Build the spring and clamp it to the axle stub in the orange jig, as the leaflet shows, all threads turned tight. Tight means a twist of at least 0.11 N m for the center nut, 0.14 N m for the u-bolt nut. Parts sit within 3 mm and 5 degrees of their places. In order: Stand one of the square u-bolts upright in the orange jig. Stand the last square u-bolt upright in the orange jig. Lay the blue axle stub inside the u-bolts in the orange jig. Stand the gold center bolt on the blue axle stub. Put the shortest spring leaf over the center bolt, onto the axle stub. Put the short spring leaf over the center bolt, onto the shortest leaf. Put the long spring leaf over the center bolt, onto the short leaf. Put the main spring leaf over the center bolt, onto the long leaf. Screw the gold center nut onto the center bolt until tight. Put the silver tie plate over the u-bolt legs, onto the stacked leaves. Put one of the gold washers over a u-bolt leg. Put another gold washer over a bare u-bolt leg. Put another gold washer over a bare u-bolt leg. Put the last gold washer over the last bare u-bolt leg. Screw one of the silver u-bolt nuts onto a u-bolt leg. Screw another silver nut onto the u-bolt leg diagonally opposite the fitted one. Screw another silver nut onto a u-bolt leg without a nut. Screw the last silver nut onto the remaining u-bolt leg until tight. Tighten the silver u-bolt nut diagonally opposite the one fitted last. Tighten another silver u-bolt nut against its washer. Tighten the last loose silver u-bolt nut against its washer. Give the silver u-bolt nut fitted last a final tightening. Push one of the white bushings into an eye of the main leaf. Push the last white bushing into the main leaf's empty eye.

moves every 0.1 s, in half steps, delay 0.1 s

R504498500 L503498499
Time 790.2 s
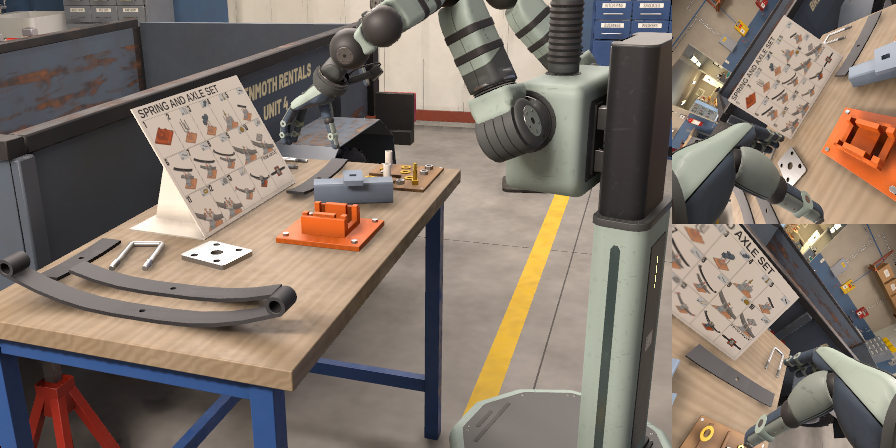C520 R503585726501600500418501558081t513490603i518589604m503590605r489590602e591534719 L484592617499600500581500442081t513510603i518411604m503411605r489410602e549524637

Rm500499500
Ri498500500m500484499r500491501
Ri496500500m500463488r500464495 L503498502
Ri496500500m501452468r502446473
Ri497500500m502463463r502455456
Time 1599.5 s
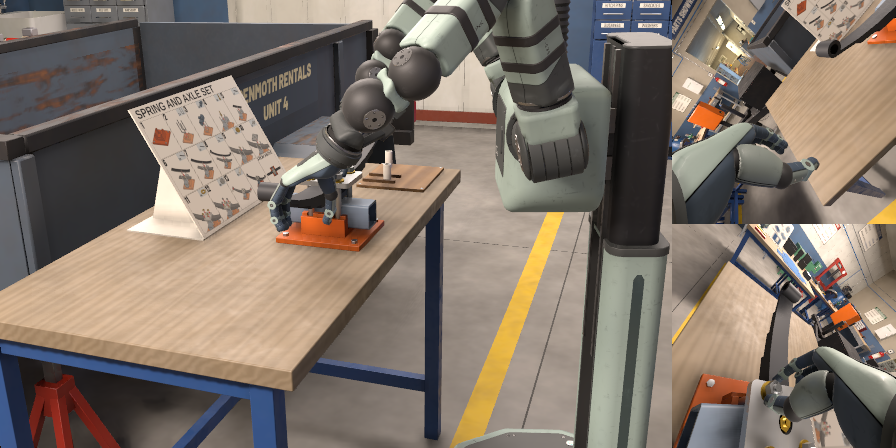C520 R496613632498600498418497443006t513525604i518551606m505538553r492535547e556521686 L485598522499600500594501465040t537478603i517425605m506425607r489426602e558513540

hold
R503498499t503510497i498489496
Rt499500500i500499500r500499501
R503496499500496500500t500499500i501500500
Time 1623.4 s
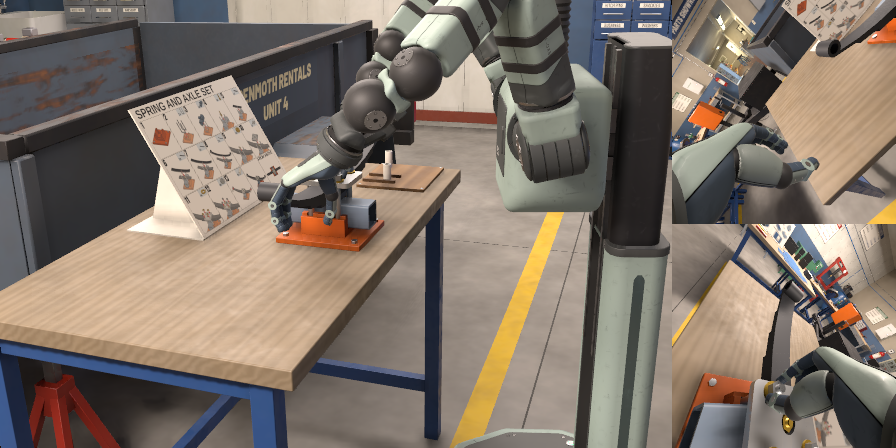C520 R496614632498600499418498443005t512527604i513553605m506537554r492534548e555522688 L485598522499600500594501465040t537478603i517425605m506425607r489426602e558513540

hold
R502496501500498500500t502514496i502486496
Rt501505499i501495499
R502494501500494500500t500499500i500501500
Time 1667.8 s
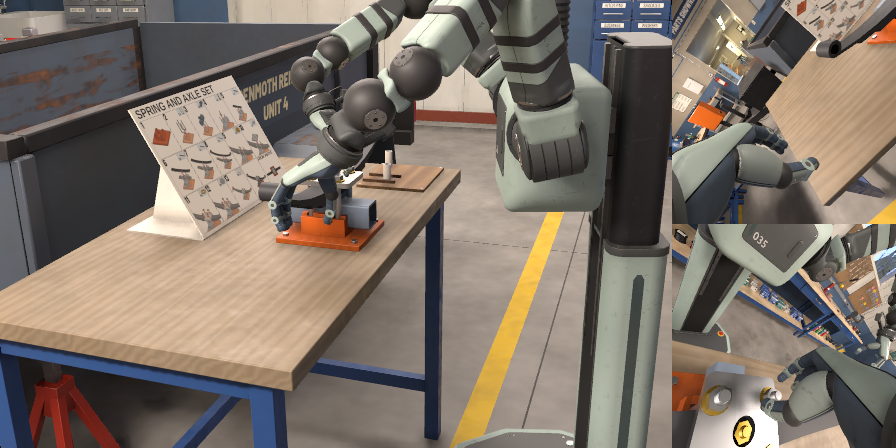C520 R498611632502600497549496413016t514519604i513560606m505536561r491534555e539534687 L485598522499600500594501465040t537478603i517425605m506425607r489426602e558513540

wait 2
Rt500501500
hold
R502492501
R502476501
R502466501
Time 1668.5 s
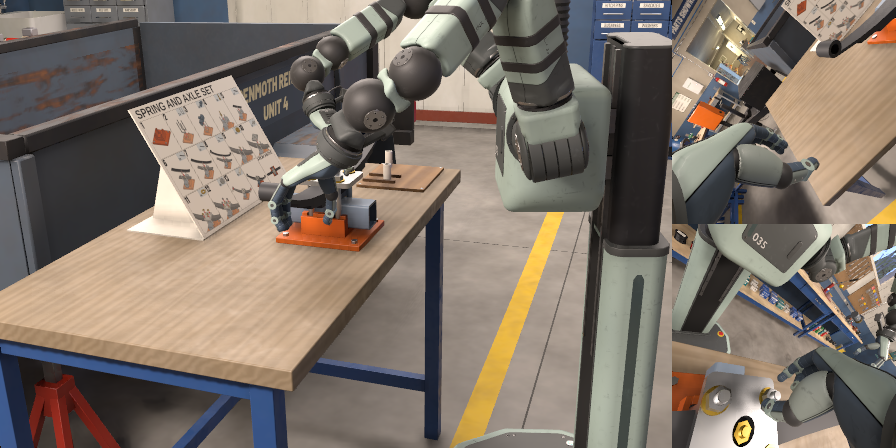C520 R498610632503600497549496413016t513519604i513560606m505536562r491534555e539534687 L485598522499600500594501465040t537478603i517425605m506425607r489426602e558513540

R502470504
R497476515500498500500
R487482535501496498500
R481488545500494500500
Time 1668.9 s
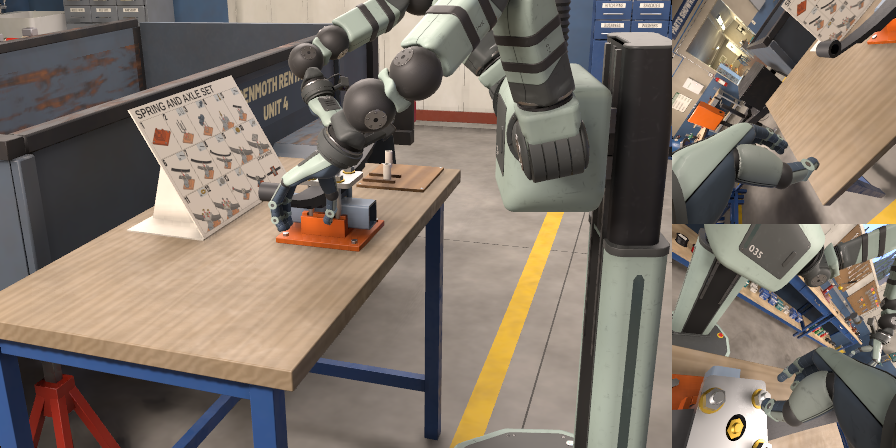C520 R497605634502600497550496413016t513519604i513560606m505536562r491534555e541532688 L485598522499600500594501465040t537478603i517425605m506425607r489426602e558513540

R482494543500494500500
R484498540500494500500
R485500538500496500500
R484506540500496500500
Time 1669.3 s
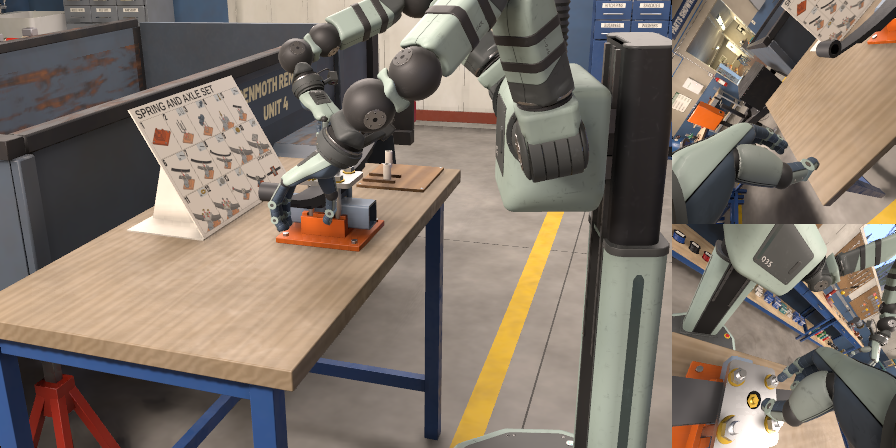C520 R492603643503600497553496416016t513519604i513560606m505536562r491534555e541534689 L485598522499600500594501465040t537478603i517425605m506425607r489426602e558513540

R481518545500494500500
R483526541500494500500
R490526527500496500500
R498520511
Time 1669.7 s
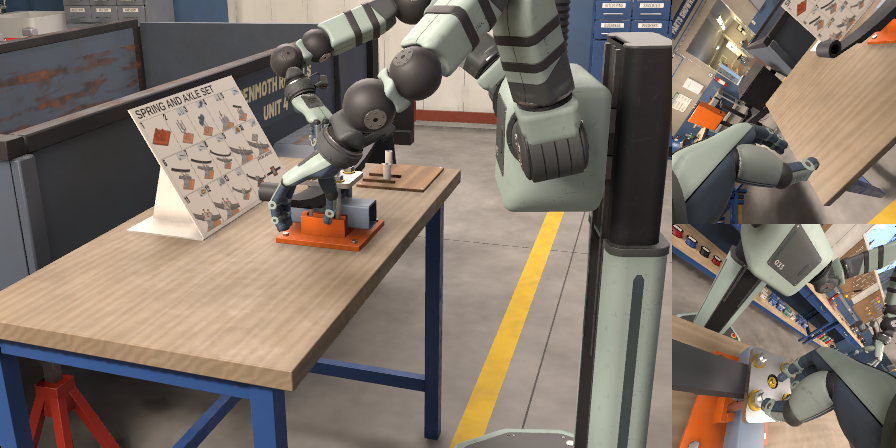C520 R488607652504600497556495418016t513519604i513560606m505536562r491534555e538537690 L485598522499600500594501465040t537478603i517425605m506425607r489426602e558513540

R502510501
hold
hold
hold
hold
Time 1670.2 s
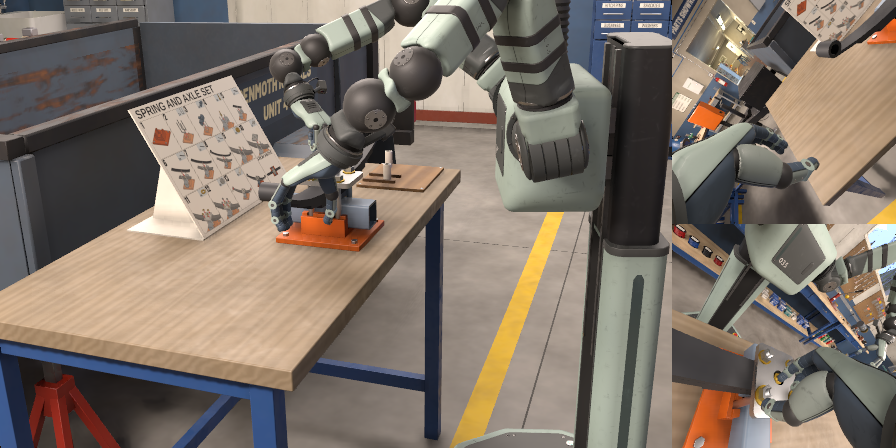C520 R488609652503600497557495418016t513519604i513560606m505536562r491534555e537538690 L485598522499600500594501465040t537478603i517425605m506425607r489426602e558513540

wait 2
R503508499
R503518499501500503500
R502520501
R502514501
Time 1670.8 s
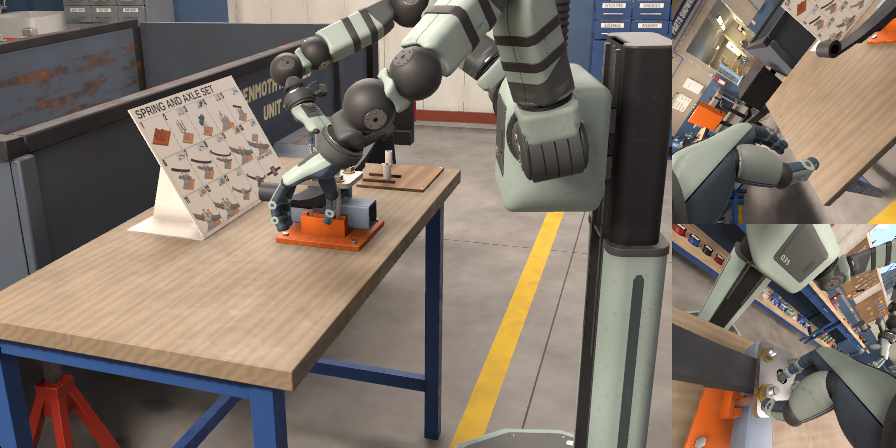C520 R488611652503600497557496418016t513519604i513560606m505536562r491534555e537539689 L485598522499600500594501465040t537478603i517425605m506425607r489426602e558513540

hold
R503502499
hold
hold
R502498501
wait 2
R502500501501484498500t500501500i500498500
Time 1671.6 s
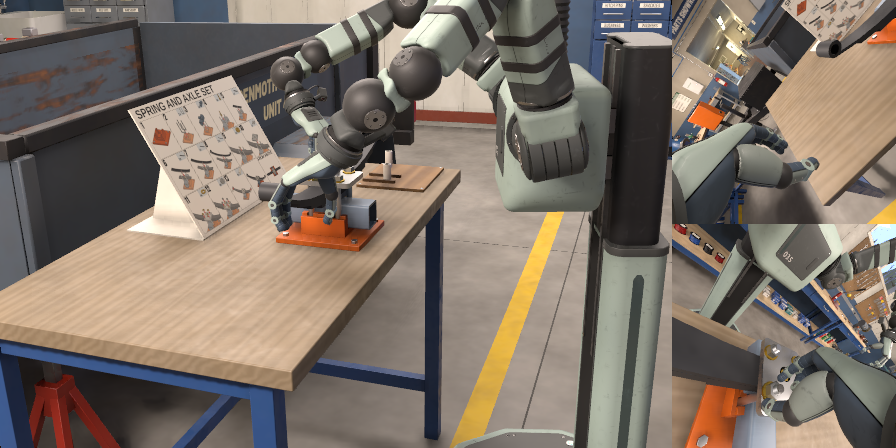C520 R488614652502600497557496418016t513519604i513560606m505536562r491534555e536539689 L485598522499600500594501465040t537478603i517425605m506425607r489426602e558513540

R502502501499472497500t500504500i500494500
R503502499498478499500
Rt499504500i500494500
R503498502t499504500i500494500
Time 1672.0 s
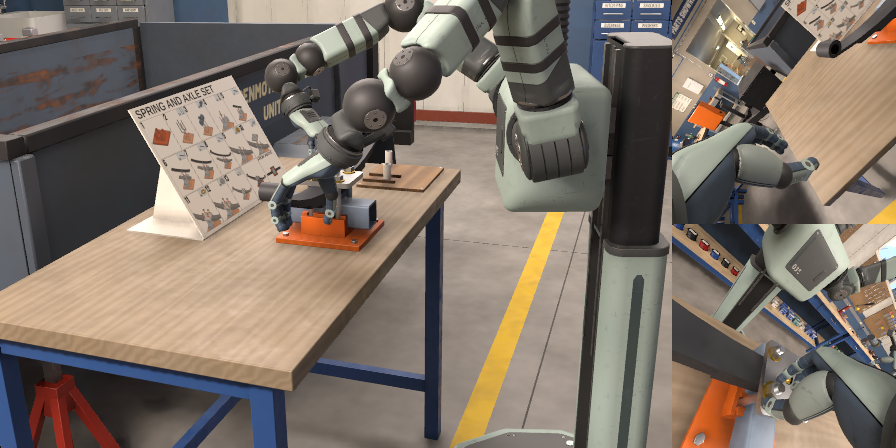C520 R488614652504600497567495426011t513522604i513556606m505536562r491534555e533541686 L485598522499600500594501465040t537478603i517425605m506425607r489426602e558513540

Rt499501500i500494500
R502498501500502500500t500499500i500496499
Rt501512497i502486495m500501499r500500499
R502500501500506500500t503525490i505475488m500500498r500500498
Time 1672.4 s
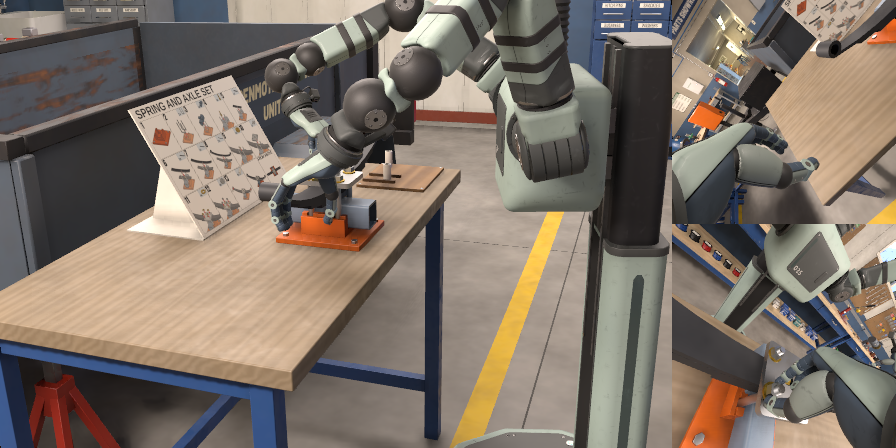C520 R488614652504600497567495426009t512523605i513552606m505536562r491534555e534541686 L485598522499600500594501465040t537478603i517425605m506425607r489426602e558513540

R502500501502516501500t504533484i507468481m501500497
R502500501502550501500r500500498
R502498501500586500500i507468481m500500497r500500498
R501498503499602502500r500500498
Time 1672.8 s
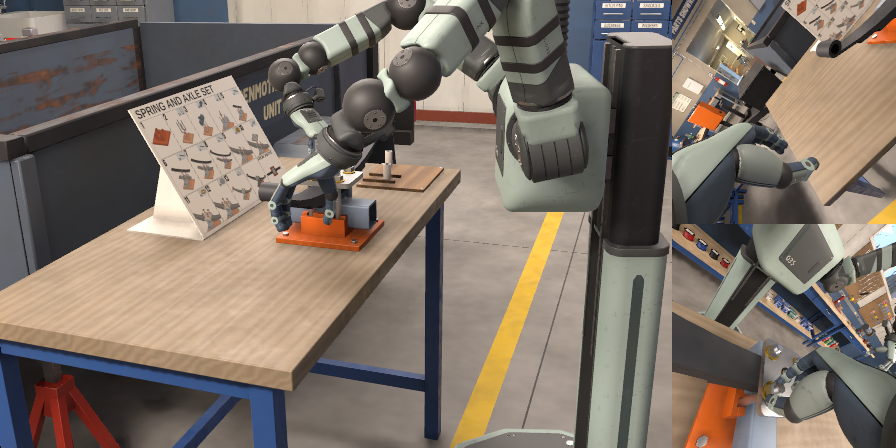C520 R488614652503600498554496416005t512526604i513550605m506536559r491534553e536539689 L485598522499600500594501465040t537478603i517425605m506425607r489426602e558513540

R501500503499598502500t507532485i506469482m500500497r500500498e560488565
R499498502500562500500
R499498502500524500500t511531485m500500497r500500498
hold
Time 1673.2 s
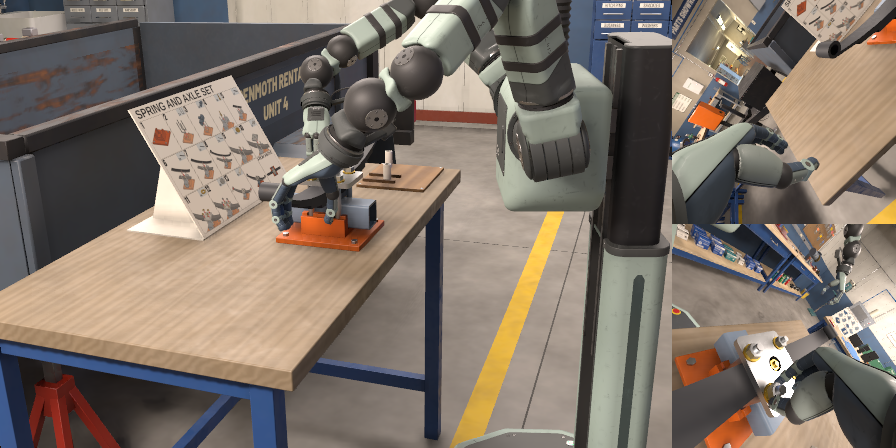C520 R488614652501600496493496400004t507526603i514550605m505536556r491534551e547536702 L486598522499600500594501465040t537478603i517425605m506425607r489426602e558513540

Rt512531485m500500498r500501498
hold
hold
Rt511532484i506469482m500501499r500501498
